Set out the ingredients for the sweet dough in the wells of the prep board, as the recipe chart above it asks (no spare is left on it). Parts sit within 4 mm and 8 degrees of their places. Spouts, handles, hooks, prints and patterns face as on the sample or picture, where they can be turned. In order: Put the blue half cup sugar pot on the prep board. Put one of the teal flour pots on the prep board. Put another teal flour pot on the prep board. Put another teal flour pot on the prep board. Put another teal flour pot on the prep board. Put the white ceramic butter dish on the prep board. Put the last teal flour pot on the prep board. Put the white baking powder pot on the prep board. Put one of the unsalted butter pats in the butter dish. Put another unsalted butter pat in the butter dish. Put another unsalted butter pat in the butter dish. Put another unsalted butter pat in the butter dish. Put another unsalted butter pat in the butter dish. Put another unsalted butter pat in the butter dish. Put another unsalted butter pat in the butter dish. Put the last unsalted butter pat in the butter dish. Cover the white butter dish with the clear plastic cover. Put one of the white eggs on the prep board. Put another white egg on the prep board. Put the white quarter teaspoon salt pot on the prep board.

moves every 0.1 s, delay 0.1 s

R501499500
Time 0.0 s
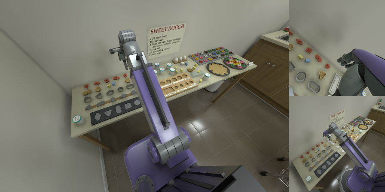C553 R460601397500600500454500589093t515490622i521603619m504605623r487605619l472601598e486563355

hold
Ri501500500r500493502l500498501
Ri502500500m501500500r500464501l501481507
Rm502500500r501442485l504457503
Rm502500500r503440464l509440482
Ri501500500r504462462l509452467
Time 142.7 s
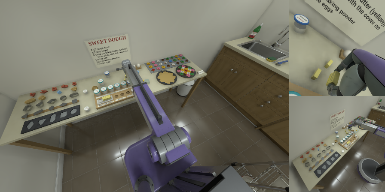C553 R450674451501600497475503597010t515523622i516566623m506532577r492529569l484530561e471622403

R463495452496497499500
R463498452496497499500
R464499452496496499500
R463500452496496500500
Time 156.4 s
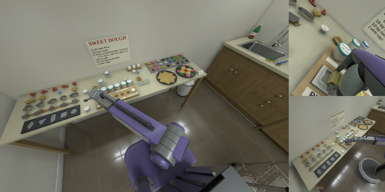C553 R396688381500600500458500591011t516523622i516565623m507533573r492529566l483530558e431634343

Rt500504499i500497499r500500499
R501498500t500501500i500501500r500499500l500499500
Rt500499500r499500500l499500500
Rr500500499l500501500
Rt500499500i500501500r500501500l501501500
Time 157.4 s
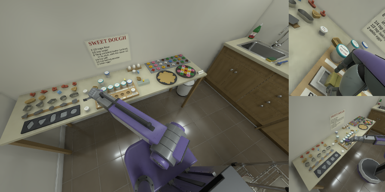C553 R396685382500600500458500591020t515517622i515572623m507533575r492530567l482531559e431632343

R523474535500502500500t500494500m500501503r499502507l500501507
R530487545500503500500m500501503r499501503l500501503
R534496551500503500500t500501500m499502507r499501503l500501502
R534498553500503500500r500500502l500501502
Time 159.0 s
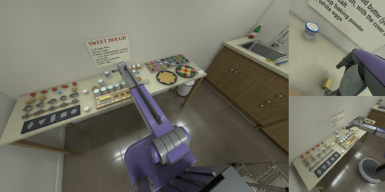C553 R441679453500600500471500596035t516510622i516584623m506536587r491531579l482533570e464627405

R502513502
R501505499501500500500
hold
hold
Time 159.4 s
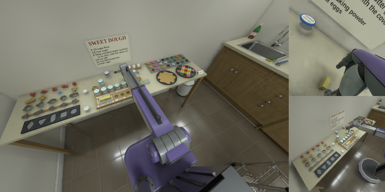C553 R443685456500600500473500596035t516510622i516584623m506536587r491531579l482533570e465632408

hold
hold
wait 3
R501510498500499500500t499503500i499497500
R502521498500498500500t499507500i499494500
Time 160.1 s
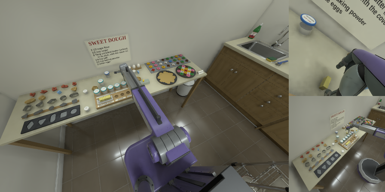C553 R443685456500600500472500596035t516510622i516584623m506536587r491531579l482533570e465632408

R502526498t500510500i500491500
R502521499500499500500t500509500i500490500
R501516499t500506500i500489500
R501508500t500504500i500495500
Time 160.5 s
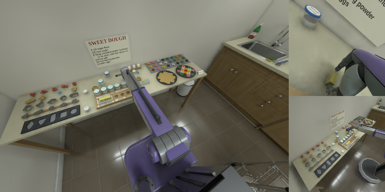C553 R443694455500600500470500596020t515520622i515574623m506536587r491531579l482533570e466640407

R501503499t500504500i500495500
R501500499i500497500
Rt500505500i500497500
Rt500502499i500497500
Rt501507498i501492499m500499498r500499497l501499499
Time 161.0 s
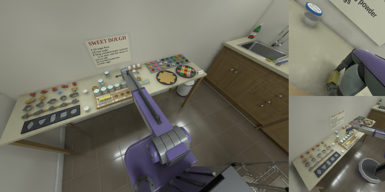C553 R443696456500600500470500596013t515524622i515568623m506536587r491531579l482533570e466642408

R501498500t501508498i501490499m501498496r500499496l501499496
R501490500t501509498m501498496r500499496l502499496
R501479499m500498496r500499496l502499496
R498464495499500499500m500498496r500499496l501499496
R494454490499499499500m500498496r500499496l501499496
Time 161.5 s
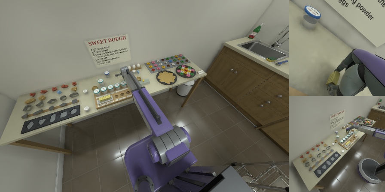C553 R443689455500600499471501596011t515524622i515566623m506533581r491530574l483531564e465636407

R485453478498498498500m500499496r500499496l501500497
R477459466498498498500m500499496r500499496l501500497
R470471456497498497500
R467483452497498497500m500500497r500500496
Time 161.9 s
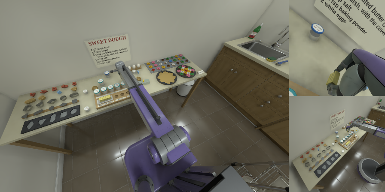C553 R436674446503600498469503595010t515524622i515566623m507532577r492529570l484531560e461624401

R465492450497498497500
R465496449497498497500
R465498448496498497500m500500497r500500497l500501500
R465499448496498497500
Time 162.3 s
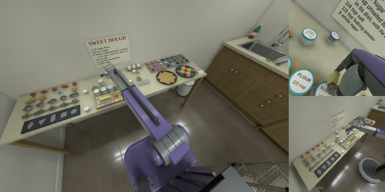C553 R423672426508600494466508594010t515524622i515566623m507532575r492529568l484531559e448619386

R464499449496498497500
R464499449497498497500
R465499449497498497500
R465499449496498497500
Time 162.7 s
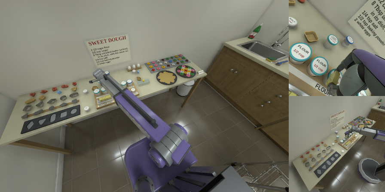C553 R408671405512599490465514592010t515524622i515566623m507533572r492529567l483531558e435618370

R465500449496498497500
R466503451497498498500
R472512458498498498500
R479521467498499499500
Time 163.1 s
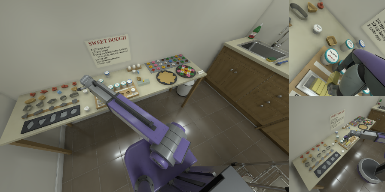C553 R394673386516598487463519591010t515524622i515566623m507533572r492529567l483531558e421617355

R488525482498499499500
R496522493
R500514499
hold
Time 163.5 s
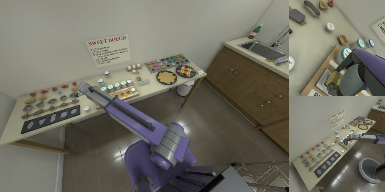C553 R390682379518597485462521590010t515524622i515566623m507533572r492529567l483531558e416625349

hold
R502499500
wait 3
R501499501
hold
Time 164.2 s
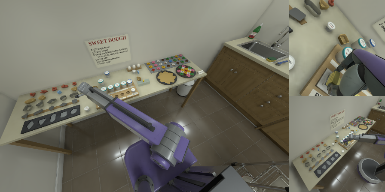C553 R390683379518597485462521590010t515524622i515566623m507533572r492529567l483531558e416626349

hold
hold
R504501501
R507504503
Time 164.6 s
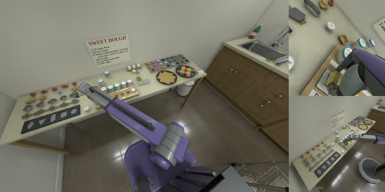C553 R390683379518597485462521590010t515524622i515566623m507533572r492529567l483531558e416626349

R506505502
R503504501
R501504501500500502500
R501505501502501504500
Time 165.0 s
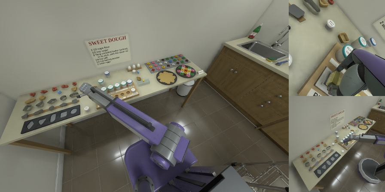C553 R391685380518597485462521590010t515524622i515566623m507533572r492529567l483531558e417628350

R503505499506501508500
R505504496510500511500
R506503495510500511500
R504502495508500510500
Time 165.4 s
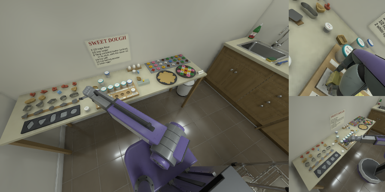C553 R392687380507600494461509592010t515523622i515565623m507532572r492529567l483531558e422631346

R502501497505500506500
hold
hold
hold
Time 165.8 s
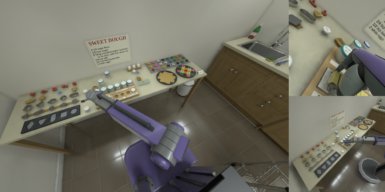C553 R392688379500600500460500592010t515523622i515565623m507532572r492529567l483531558e427634341

Rt501507498i501495499
R501498500t500503500i500498500r500500499
Rt500499500i500499500r500500501l500500501
Ri499500500r499500500l500500499
Rt500499500i500501500r500500499l500500499
R502497500t500499500r500500499l501500500
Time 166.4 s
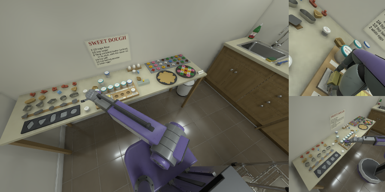C553 R392688379500600500460500592013t515522623i515567623m507532572r492529568l483531559e427634341

R502491500t500497500i500503500l500500501
R501482500t500494499i500508500m500501503r500500503l500500502
R501471500t500492499i500511500m500501507r500502505l500499506
R501463500t500491500i500512500m500501505r500502506l500500505
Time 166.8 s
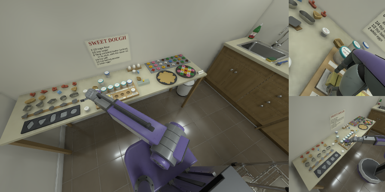C553 R392685379500600500460500592017t515519622i515571623m507533573r492529568l483531559e427632341

R501464500t500494500m500500507r500502505l500500506
R501472500t500498500m500501506l499502507
R501485500t500501500r499501504l499501507
Rm500501503
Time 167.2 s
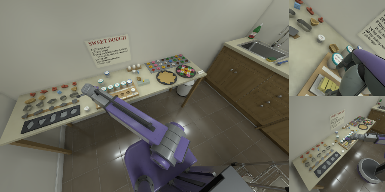C553 R392672379500600500460500592031t515511622i515582623m507533582r492531575l483531566e427621341

Rm499501503l500501502
Rm499501502
Rm500501502
Rt500499500i500501500m500501502
Rt500495501i502507500m499507512
Rt500487501i505514498m498522527
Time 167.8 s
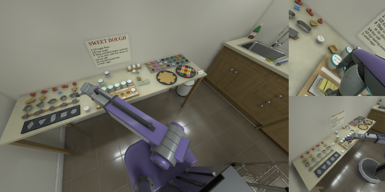C553 R392671379500600500460500592032t515512622i515583623m506535586r491532578l482532570e427620341

Rt500482500i504516497m498550534
Rt500483499i506514497m501556524
Rm502541510
Rm502524500
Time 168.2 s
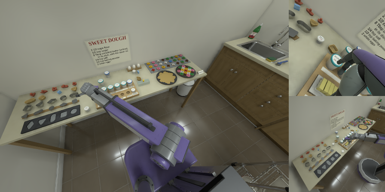C553 R392671379500600500460500592080t515495623i520600620m504580622r491532578l482532570e427620341

Rm501512499
hold
R506499502t500503500i500497501m500495500
R513499507t500507500i500494502m500492500
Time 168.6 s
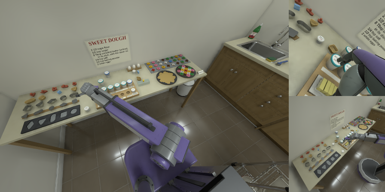C553 R392671379500600500460500592093t515490622i523603619m506605623r491532578l482532570e427620341

R524500514t500510500i500491503m500495500
R536500521t500504500i500496501m500496500
R546501527t500504500i500496501m500496500
R551501531500501500500t500503500i500499500m500497500
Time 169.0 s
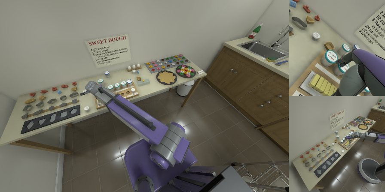C553 R400671384500600500460500592083t515499622i523596622m506598623r491532578l482532570e435620345

R553501533t500509501i500496501m500496500r500499497l501499498
R553501532t500502500i500499500m500499500r500499500l501500501
R555502532501501500500
R554502533r500500501
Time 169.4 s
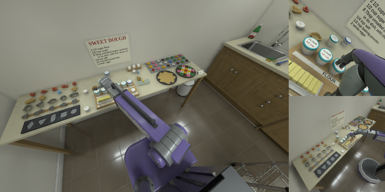C553 R420672397500600499461501592074t515504623i523593622m506593623r491531577l482532569e452621355

R554502533500501500500
R554501533500501500500t500499500
R555501532
R553502532501501499500
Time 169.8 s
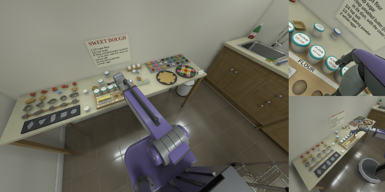C553 R441673410499600499462500592076t515502622i523593622m506593623r491531579l482532570e469622365

R554502532501502499500
R553502532
R554501532500501500500
R554501533500501500500
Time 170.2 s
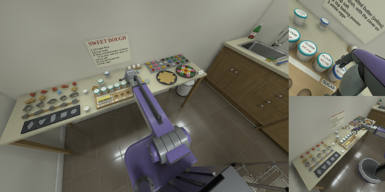C553 R462674422500600500463500593077t515501622i523593622m506593623r491531579l482532570e485623375

R554502533
R553503532
R551506531
R547512528501501499500
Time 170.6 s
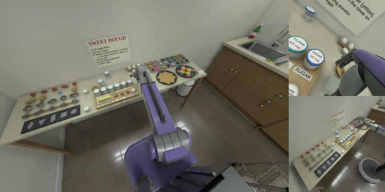C553 R483675435499600499464500593077t515501622i523593622m506593623r491531579l482532570e502624387

R537518522
R522521513
R510516505
R503508501
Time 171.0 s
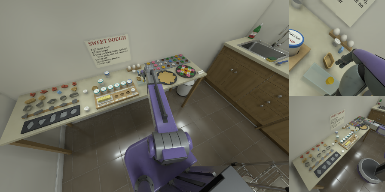C553 R497682445500600500465500594077t515501622i523593622m506594623r491531579l482532570e514629395

hold
hold
hold
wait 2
R500499499
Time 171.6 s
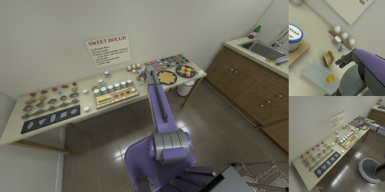C553 R498684445500600500465500594077t515501622i523593622m506594623r491531579l482532570e514631395

R499499499
hold
R500499499
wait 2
R501511500500501501500t500503500i500497501m500496500
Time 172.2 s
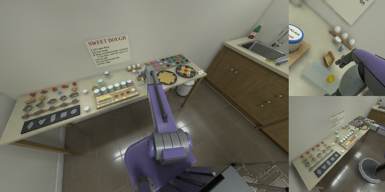C553 R498684445500600500465500594077t515501622i523593622m506594623r491531579l482532570e514631395

R500521501t500507500i500493501m500493500
R500526501499501500500t500510500i500490501m500490500
R500523500t500510500i500489500m500489500
R501516499t500508500i500490500m500489500
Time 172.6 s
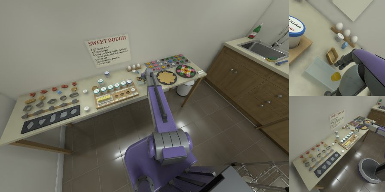C553 R498692445500600499466500594061t515509622i523585623m506585623r491531579l482532570e514637396

R501510499t500506500i500495500m500495500
Rt500505500i500496500m500495500
Rt500498500i500499500m500499500
Rt500500499i500496500m500496499r500500498l500500499
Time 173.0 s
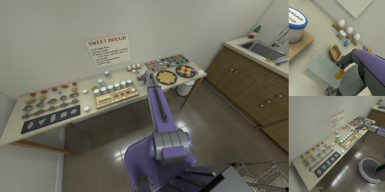C553 R498695445500600499466500594048t515515622i523578623m506578623r491531579l482532570e514641396

Rt501507498i500494499m500494498r500499496l501499497
Rt501512498i500493499m500493498l502499496
R500498499r500499496l502500496
R500491499t501514498i499491500m500491499r500499496l502500496
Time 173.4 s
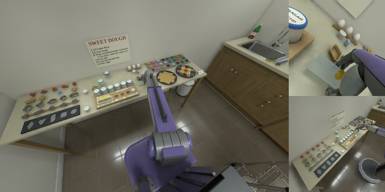C553 R498695445500600499466501594046t515515622i524576623m506576622r491530575l483531566e514641396

R500482500t501515497i499491499r500499496l501499496
R500468500r500499496l501499496
R498457498r500499496l501499496
R488452491r500499496
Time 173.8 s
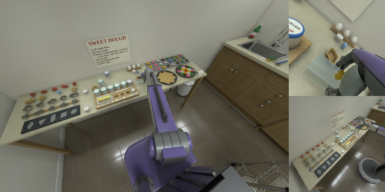C553 R498687445500600499466501594045t515515622i523575623m507575623r491529571l484530561e514635396

R476457483500499500500r500499496l500500498
R464469476r500499496
R457482471500499501500
R452493468500499501500r500500496l500501499
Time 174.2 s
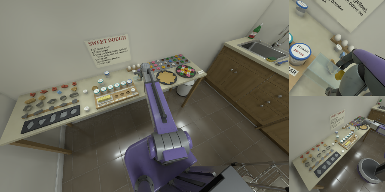C553 R487672438500600500465500594045t515515622i523575623m507575623r492528568l483530558e507622390

R451497468
R451499468500499500500
R451499468
R451499468
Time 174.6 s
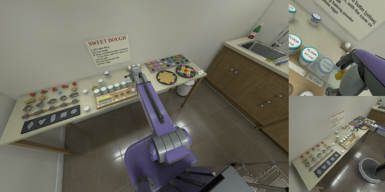C553 R468671426500600500464500593045t515515622i523575623m507575623r492528565l483531557e492620379

R451499468500499501500r500501497l501500500
R451499467500498501500
R451499467
R452498468499499500500
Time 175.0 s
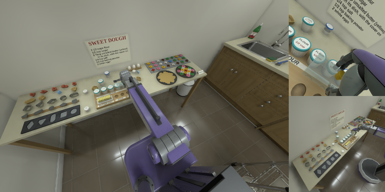C553 R445671412500600500463500593045t515515622i523575623m507575623r492529564l483531556e472620365

R452498469499499500500
R452498468
R452499468500499501500
R452499468500499501500
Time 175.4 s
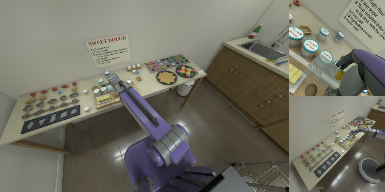C553 R429671401500600500462500593045t515515622i523575623m507575623r492529564l483531556e460620358

R452499468
R455502470
R460506473500499501500
R473511482
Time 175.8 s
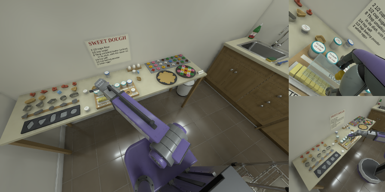C553 R410672389500600500462500592045t515515622i523575623m507575623r492529564l483531556e445620349

R485513489
R495509496
hold
Rm499491497
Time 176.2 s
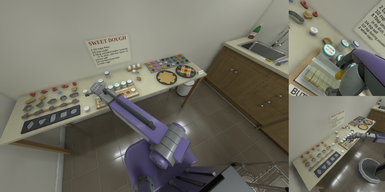C553 R404676385500600500461500592045t515515622i523575623m507575623r492529564l483531556e438624345

hold
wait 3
R502499500
hold
hold
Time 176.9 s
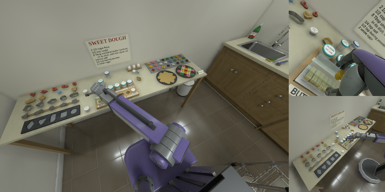C553 R404676385499600500461500592045t515515622i523575623m506575623r492529564l483531556e438624345

Rt500514497m500491498
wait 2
R502503500499498499500
R502508500499498498500
R501511500500498498500
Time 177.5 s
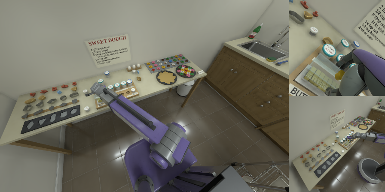C553 R404677385500600500460500592045t515515622i523575623m506575623r492529564l483531556e438625345

R501512499
R501513499
R502513500
R501512500
